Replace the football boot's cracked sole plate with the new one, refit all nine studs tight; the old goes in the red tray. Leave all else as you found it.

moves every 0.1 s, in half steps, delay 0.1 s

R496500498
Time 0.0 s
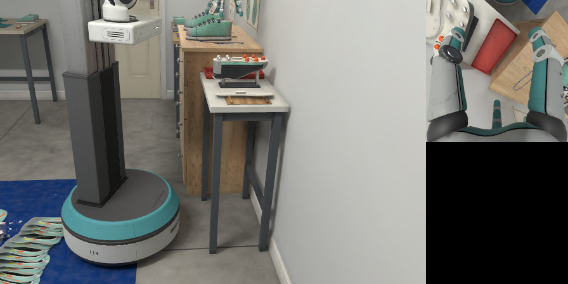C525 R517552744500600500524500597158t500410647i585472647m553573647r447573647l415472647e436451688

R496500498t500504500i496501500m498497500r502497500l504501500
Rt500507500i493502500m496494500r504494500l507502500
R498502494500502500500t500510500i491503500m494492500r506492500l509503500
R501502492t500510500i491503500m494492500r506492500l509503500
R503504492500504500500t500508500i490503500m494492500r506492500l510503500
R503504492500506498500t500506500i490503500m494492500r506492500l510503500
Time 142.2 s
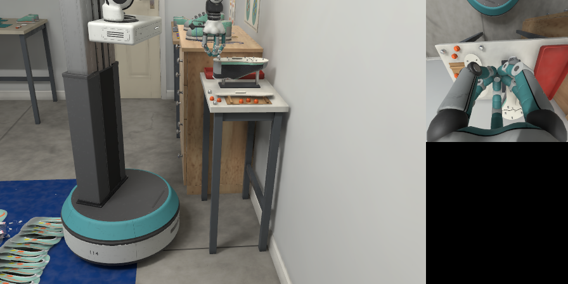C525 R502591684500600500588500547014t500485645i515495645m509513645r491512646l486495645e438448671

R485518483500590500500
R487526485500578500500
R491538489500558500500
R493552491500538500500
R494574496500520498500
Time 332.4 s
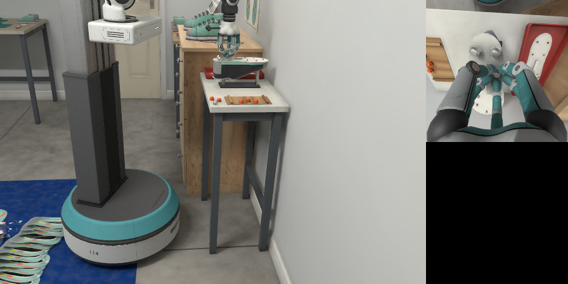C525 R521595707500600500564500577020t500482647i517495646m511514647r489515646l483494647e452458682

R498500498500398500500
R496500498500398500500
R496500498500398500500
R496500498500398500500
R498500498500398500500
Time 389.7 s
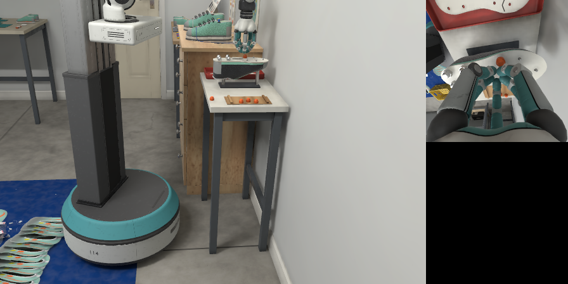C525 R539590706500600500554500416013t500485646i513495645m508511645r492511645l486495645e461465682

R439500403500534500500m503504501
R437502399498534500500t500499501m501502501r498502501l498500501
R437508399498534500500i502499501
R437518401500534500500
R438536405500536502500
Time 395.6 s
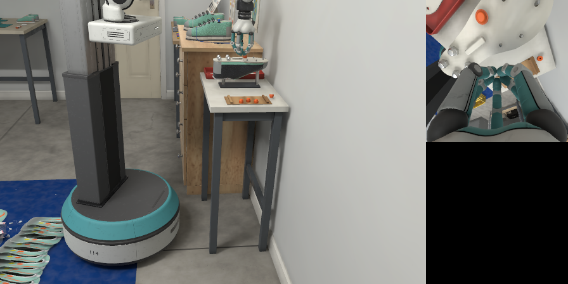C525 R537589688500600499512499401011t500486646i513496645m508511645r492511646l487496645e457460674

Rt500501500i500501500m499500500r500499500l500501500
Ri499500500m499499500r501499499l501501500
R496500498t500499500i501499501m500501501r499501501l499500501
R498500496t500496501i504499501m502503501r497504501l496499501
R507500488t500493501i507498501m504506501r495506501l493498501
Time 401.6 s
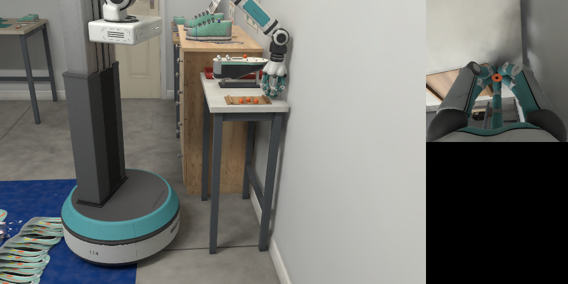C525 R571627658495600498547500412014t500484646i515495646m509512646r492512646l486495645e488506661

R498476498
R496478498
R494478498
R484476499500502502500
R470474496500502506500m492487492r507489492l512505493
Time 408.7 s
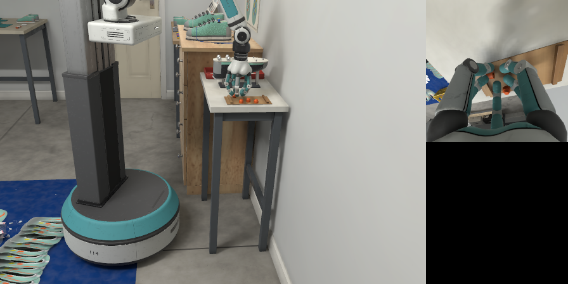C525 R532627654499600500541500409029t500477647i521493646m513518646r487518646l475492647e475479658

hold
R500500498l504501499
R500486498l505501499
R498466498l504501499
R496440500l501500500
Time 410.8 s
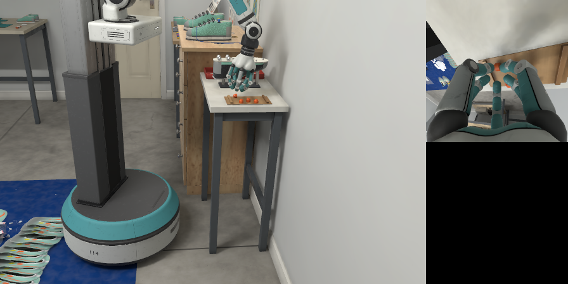C525 R531622654479598498542507409028t500478647i521493647m513517646r487518646l479493647e477482659

R492522497
R494516498500500500500
R494512498
R496510498
R496508498t500502500i498501500m499499500r500499500l502501500
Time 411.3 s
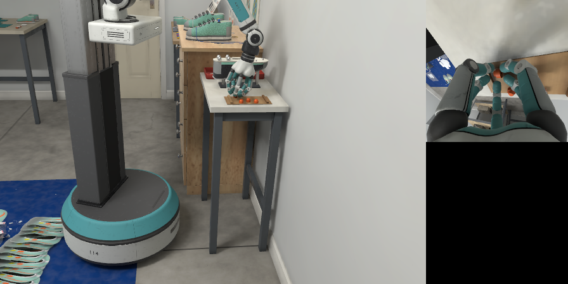C525 R530627654474597498542509409028t500478647i521493647m513517646r487518646l479493647e480487659

R496508498t500505500i495502500m497497500r502497500l505502500
R496508498t500505500m497496500l506502500
Rt500505500i495502500m497496500r503497501l506502500
Rt500505500i495502500m497496500r503497500l505502499
Ri501500500r503496500l501500499
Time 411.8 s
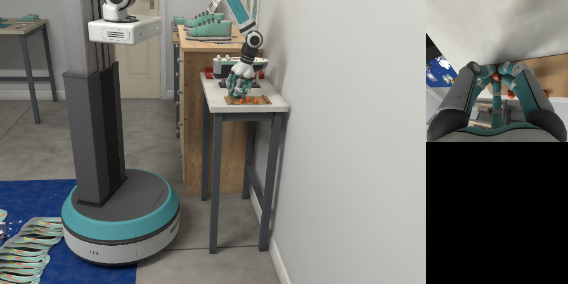C525 R529629654474597498542509409019t500483647i516495647m510514646r489515647l483495647e480488659

Rt500502498i497501498m498497498r502497498l506501497
Rt500506496i491503495m495493495r505492495l512503494
R496500500t500510493i485505491m492489491r508488491l516505491
R496496500t500511494i485504491m491489491r509488491l516506490
R498494500i486503492m491490492r508488492l516505491
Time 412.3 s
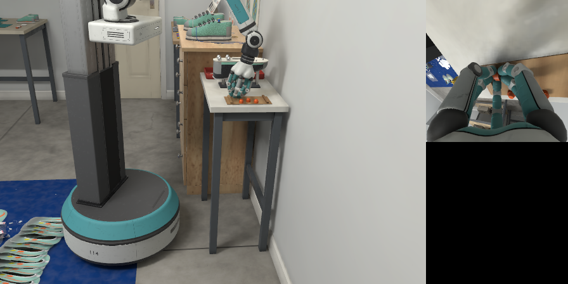C525 R529629654474597498542509409015t500485646i514496646m509511646r491513646l485495647e480488659

R498494498m491491493
hold
Ri487502493
hold
hold
R500490500
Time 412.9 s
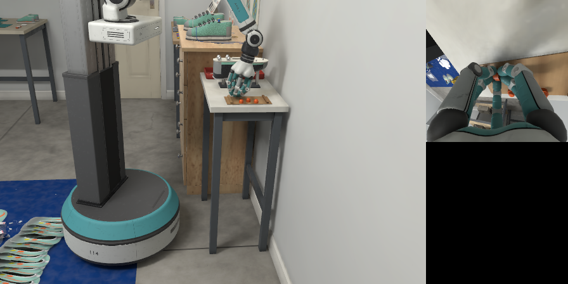C525 R529627654474597498542509409014t500485646i514497646m509511645r491513646l486495647e480487659

R502480500i486501493m490492494
R504476498
R502476498
R500478498500500494500
R496482500501500488500
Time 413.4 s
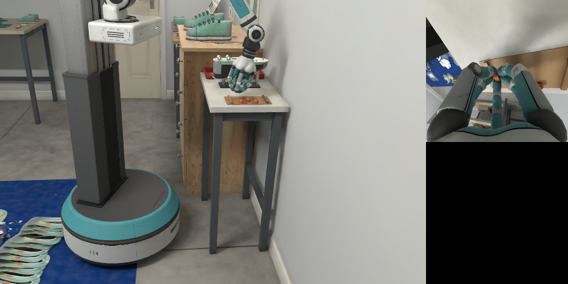C525 R531622654475597498542508409014t500485646i514496646m509511646r491513646l485495647e478484659

R488480497501500486500
R480478497501502486500
R470488494501502486500
R464502494501502486500i486500492m489493493r507488492
R472520496503502486500
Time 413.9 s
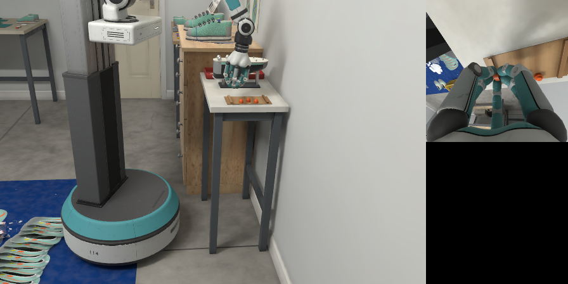C525 R526618654488599498542504409014t500485646i514496646m509511646r491513646l485495647e472475659

R486530497503502486500
R492530497501500488500
R494520498501500488500
R496516500501500492500
R498516498
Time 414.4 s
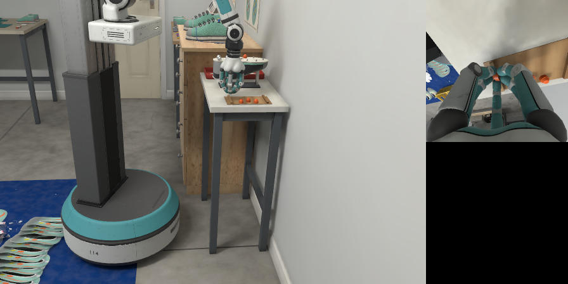C525 R524624653499600500541500409014t500485646i513496646m509511646r490513646l485495647e471473657

R498518498
R498516498t500508496i490500495m492494495r506491494l512504493
Rt500503499i496500498m497498498r502497498l504501498
Rt500499500i501500500m500501500r500501500l499500500
hold
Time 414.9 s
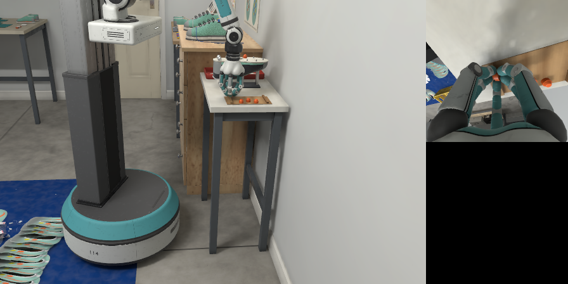C525 R524627653500600500541500409015t500485647i514496646m509512646r490514646l484495647e472475657

Rm500501500r499500500
Rt500499500i500499500m500501500r499500500l499500500
Rt500497500i502498500m502502500r498502500l497499500
Rt500493500i507497500m504506500r496505500l493498500
Ri507497500m504506500r497505500l495498499
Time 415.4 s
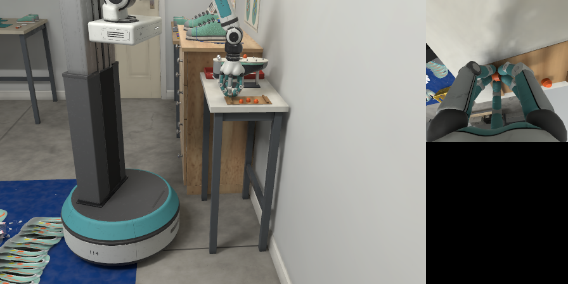C525 R524627653500600500541500409021t500482646i516495646m511514646r488515646l482494647e472476657

Rm502504500r499503500
Rm501502501
Rt500496500i504499500m502504500r498503500l496499500
Rt500493500i506498500m504506500r496505500l493498500
hold
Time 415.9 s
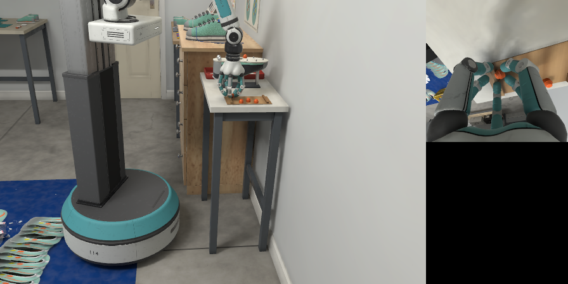C525 R524627653500600500541500409034t500475646i524492646m515520646r486520646l476492646e472476657

hold
hold
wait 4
R502500500
R508500501
R514500499
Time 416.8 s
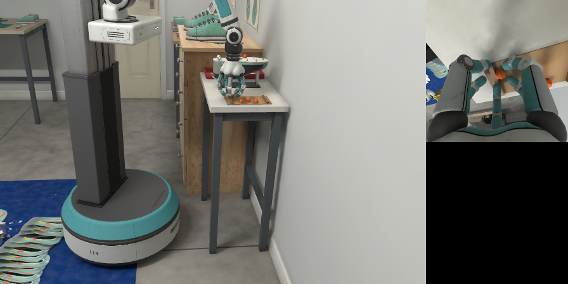C525 R525627654500600500541500409044t500470646i528491646m518524646r483524646l471491646e473476657

R514500499
R506502500
R500502500
hold
Rt500501500i499500500m500499500r501499500l501500500
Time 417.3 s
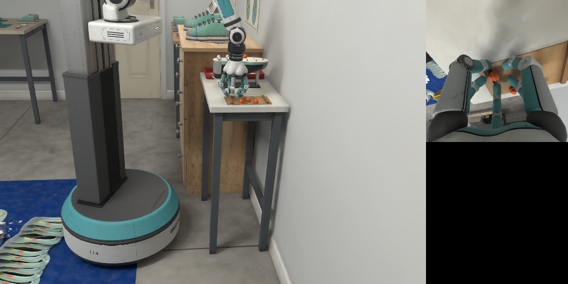C525 R528627654500600500541500409044t500470646i528491646m518524646r483524646l471491646e474477658

Rt500505500i496501500m498496500r503496500l504501500
Rt500508500i493503500m495494500r505493500l507502500
Rt500510500i490503500m494492500r506492500l510503500
Rt500502499i498501499m498498499r502498499l503501499
Rt500505498i492502497m495494497r505493497l508503497
Rt500502500i498501500m499499500r501498500l502501500
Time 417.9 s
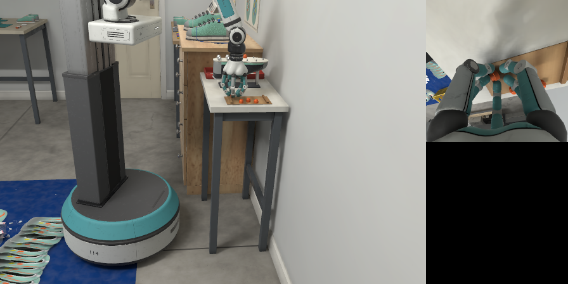C525 R528627654500600500541500409027t500479646i520493646m513518646r488517646l479493646e473477658

Ri498501501m499498501r501498501l502501501
Rt500501502i499500502m499499502l501501502
Rt500501499i498501498m499498498r502497498l503501498
Rt500505497i492503495m495493495r505492495l508502495
Rt500501500i500500501m500499500r500499500l501500500
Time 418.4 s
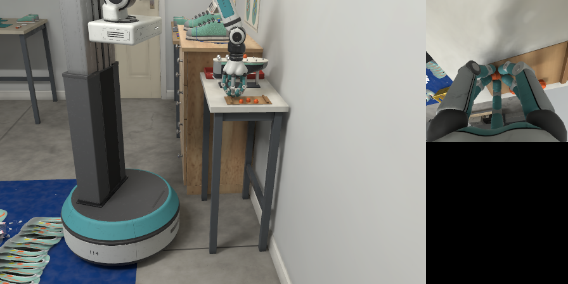C525 R528627654500600500541500409016t500483645i515495644m509513644r491512644l484495644e473477658

Rr498502502
Rt500497501i504499502m503503502r498503502l496499502
Rt500502498i496501497m498498498r502497498l503501498
Rt500500501i501500500m500501501r500501500l500500501
R498500498t500500501i501500501r499501501l500500501
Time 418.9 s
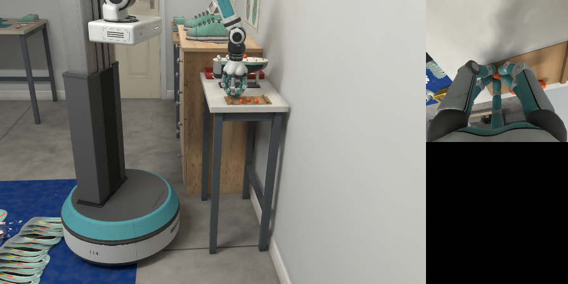C525 R528627654500600500541500409016t500483645i515495645m510513645r491512645l484495645e473477658

R502500498
R506502498r499501501
R508502501
R510500501
R510500499
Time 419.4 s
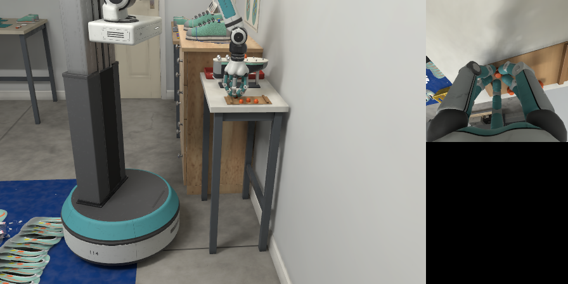C525 R529627654500600500541500409019t500483647i517495647m511515647r490514646l483494646e474478658

R510500499
R508500499
R508500501t500498500i502499500m501501500r499502500l498499500
Rt500494500i505498500m503504500r497505500l495498500
hold
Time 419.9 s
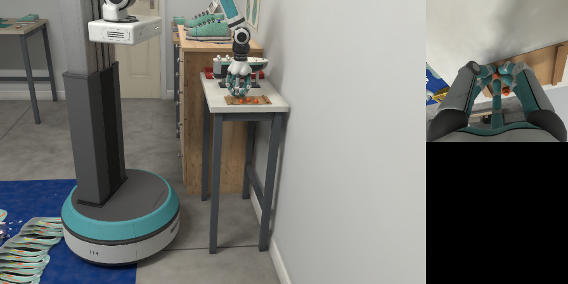C525 R533627654500600500541500409021t500481647i518494646m511515647r489515646l482494646e475479658

hold
R498498498
R498488498
R498472498
R496450498
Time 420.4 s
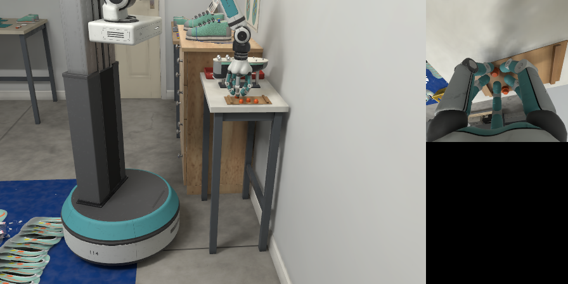C525 R533625654500600500541500409030t500477647i522493647m514519647r487519646l478493646e474478658

R496434498
R498442498
R498464498
R498484500
hold
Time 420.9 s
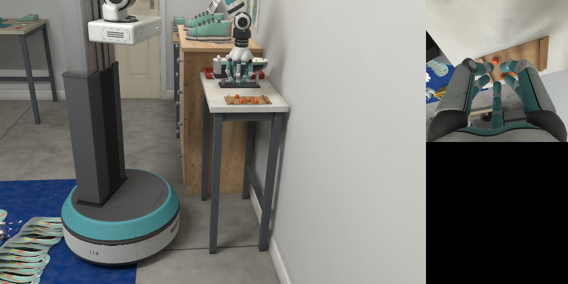C525 R532612654500600500541500409030t500477647i522493647m514519647r487519646l478493646e468470659

R498500498
hold
hold
hold
R496502500500506498500
R496506500500512498500
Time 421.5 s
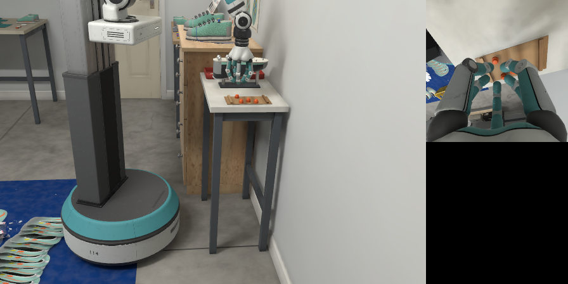C525 R533612654500600500540500409030t500477647i522493647m514519647r487519646l478493646e467469659

R496510498500520500500
R494516498502530500500
R494518498502540500500
R494522498500546500500
R494524500500546500500
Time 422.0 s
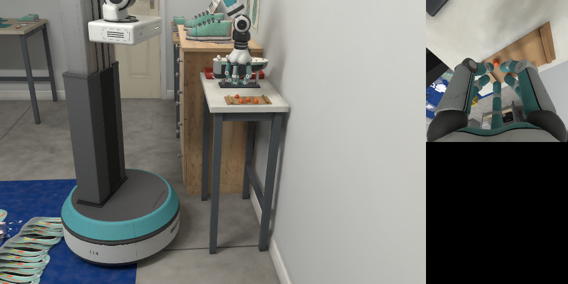C525 R532615654500600500514500401030t500477647i522493647m514519647r487519646l478493646e469471658

R494528500500542500500
R494532498500534500500
R494538498500524500500
R496536498500514498500
R496532500
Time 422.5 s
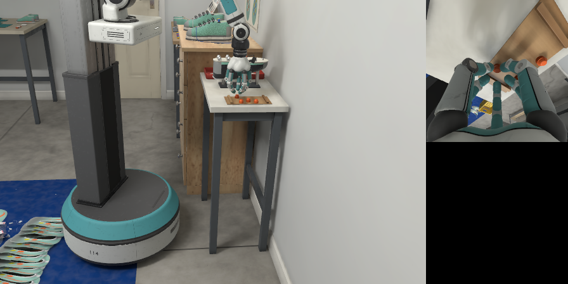C525 R531624654500600500482500402030t500477647i522493647m514519647r487519646l478493646e473476658

R498524500
R496518498
R498512498
R498510498t500502500i498500500m499498500r501499500l501501500
Rt500505500i495501500m497496500r502496500l504502500
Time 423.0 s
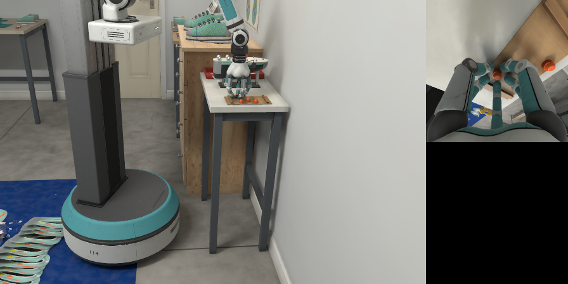C525 R531629654500600500481500402030t500477647i522493647m514519647r487519646l478493646e475480658

R496504500
Rt500505500i495502500m497496500r503496500l505502500
Rt500505500i495502500m497496500r503496500l505501500
Rm497496500r503496500
Rt500503498i495502497m497496497r503496497l505501497
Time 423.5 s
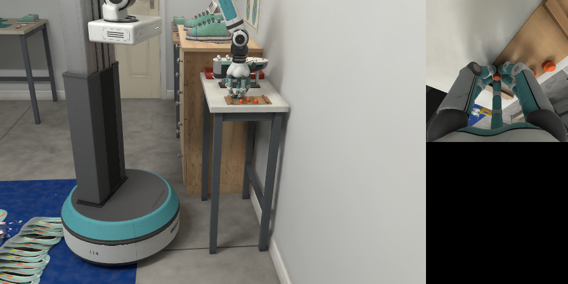C525 R531629654501600500481500402018t500484647i516495647m510514647r490514647l484495647e476480658

R496506498t500506496i490504494m494491494r506492494l510503494
Rt500509494i486505491m492489491r508489491l514505491
Ri487504492
Rr508490493
hold
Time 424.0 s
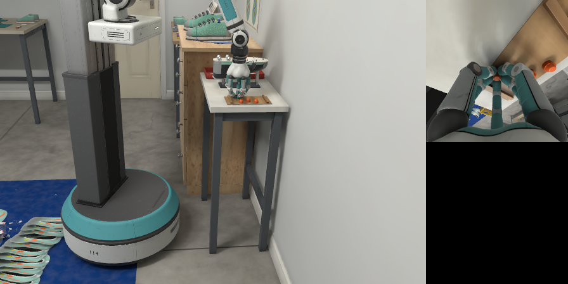C525 R531630654501600500481500402014t500485645i514495646m509512645r491512645l485495645e476480658

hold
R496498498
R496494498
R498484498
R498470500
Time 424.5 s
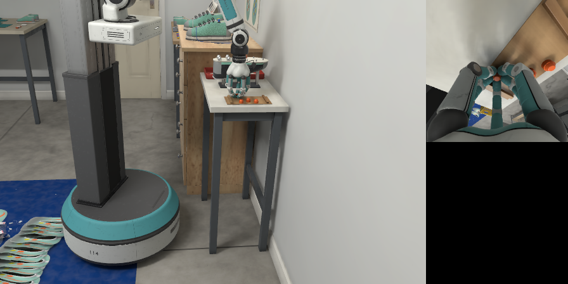C525 R531629654500600500481500402014t500485645i514495646m509512645r491512645l485495645e475480658

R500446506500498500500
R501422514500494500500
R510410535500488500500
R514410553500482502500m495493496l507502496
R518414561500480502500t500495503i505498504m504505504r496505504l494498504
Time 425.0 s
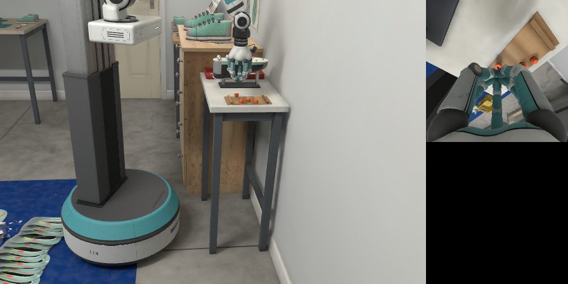C525 R533608662500600500489500401005t500489643i509497643m506508643r494508643l491497643e465467663

R511446539t500494503i506498503
R501482512502496500500t500500501i499501500m499500500r500499500l501501500
Rt500500501i501500501m500501501r500500501l499500501
Rt500501499i498501499m499498499r501498499l502501499
R496500500t500501499i498501499m499498499r502498499l502501499
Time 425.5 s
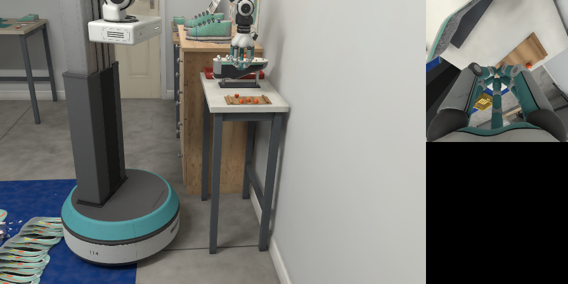C525 R535601667500600500495500400012t500486646i512496645m508511645r492511646l487496645e462464665

Rt500499499i501500499m500500499r500500499l500500499
Rt500494501i506498501m503505501r496505501l494498501
R498500498t500492502i509497502m505507502r494507502l491497502
Rr495506502
hold
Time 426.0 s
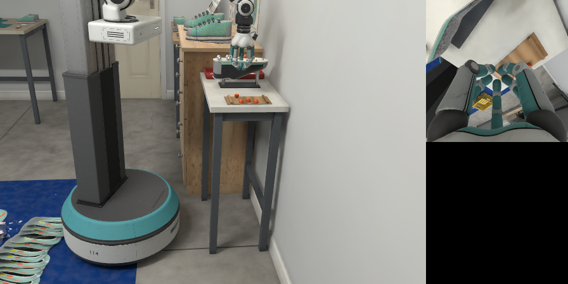C525 R535600667500600500495500400023t500480646i518494646m511515646r489515646l482494646e462464665

Rr499502500
R496500498
R496498498
R498494498
R496494496t500501500i499500500m500499500l501500500
R495504492500502500500t500504498i495502498m497495498r503496498l506502498
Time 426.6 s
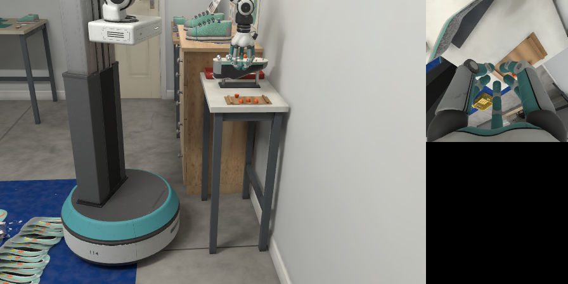C525 R535599667500600500495500400027t500478647i521493647m513517647r487518647l479493647e462463665

R493516481500506500500t500502500i498501500m499499500r501498500l502501500
R490532467500510500500t500500501i500500501r501500500l499500500
R485542457500512500500t500499501i501500501r500500501l499500501
R483546455500512500500
R485540459500512498500
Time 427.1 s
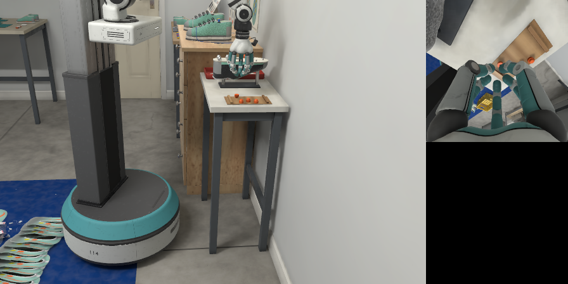C525 R533607660500600500487500401024t500480647i519494647m511516647r488516647l481494647e464466662

R488530471500510498500
R491518481500506500500
hold
hold
hold
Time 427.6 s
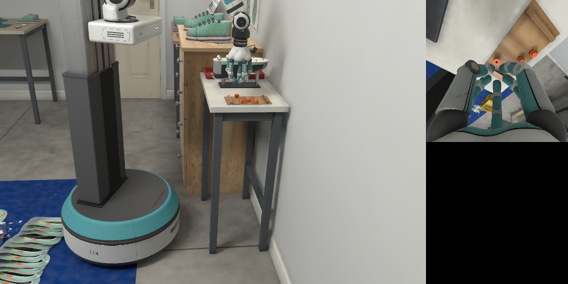C525 R531612654500600500481500402023t500480647i519494647m511516647r488516647l481494647e467469658

R496514498
R494530498
R492552497
R492564497
R494560498
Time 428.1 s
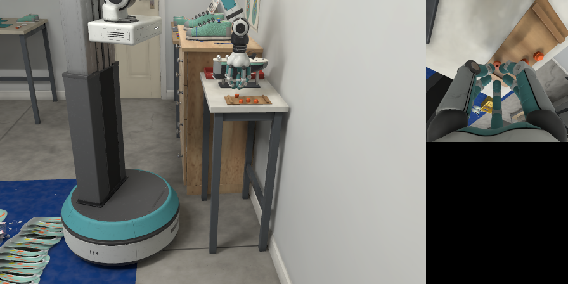C525 R530620654500600500481500402023t500480647i519494647m511516647r488516647l481494647e470472658

R498544500
R498528500
R496518498
R496510498
hold
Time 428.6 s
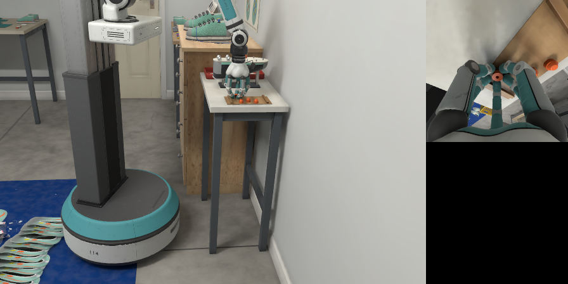C525 R530629654500600500481500402023t500480647i519494647m511516647r488516647l482494647e475479658

hold
Rt500502500i498500500m499498500r501498500l502500500
Rt500505500i495501500m497496500r503496500l505501500
R498506498t500505500
Rt500504498i494502497m497495497r504495497l506502497
Rt500507496i490504494m494491494r506492494l511503494
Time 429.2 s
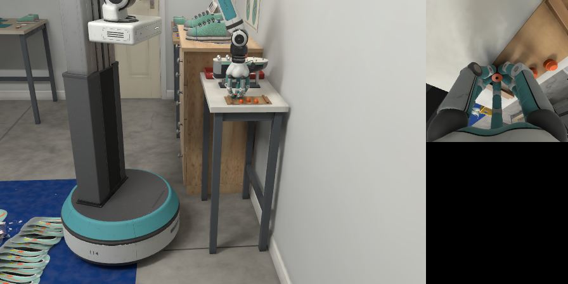C525 R530629654500600500481500402017t500484647i516495647m510514647r490513647l484495647e475480658

Rt500510494i486505491m492488491r508489491l514505491
Rl514504492
Rm492489492r507490493
hold
hold
R496500498
